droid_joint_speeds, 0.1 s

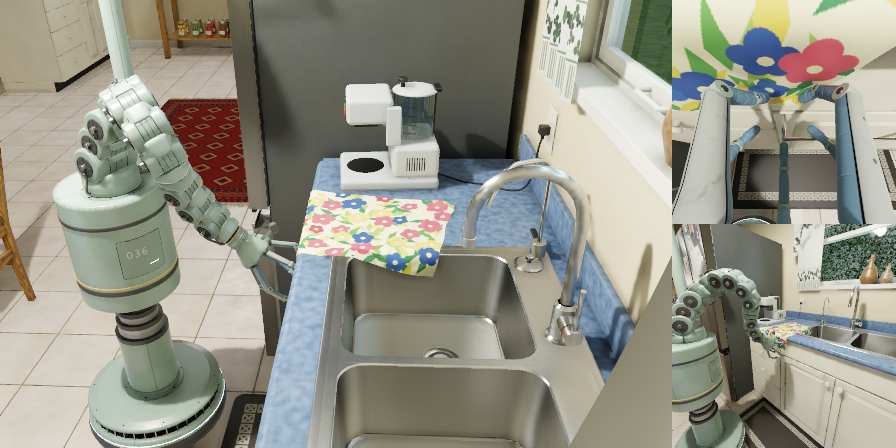R joints -18 18 18 34 -30 -15 109, 498 264 785, 51 52 -68, 3 -80 -59, 77, tips 0 -44 191, 42 -14 191, 26 36 191, -26 36 192, -43 -14 191. Torso joints 112. Camera 1551 -505 1707, -66 56 -49, 66 75 -2

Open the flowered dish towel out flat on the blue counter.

[-0.01, -0.01, 0.01, 0.00, 0.01, 0.02, 0.00, 0.62, 0.000, 0.020, 0.000, -0.029, 0.010, -0.010, -0.010, -0.010, 0.000, 0.010, -0.010, 0.000, 0.010, 0.010, 0.000, 0.000]
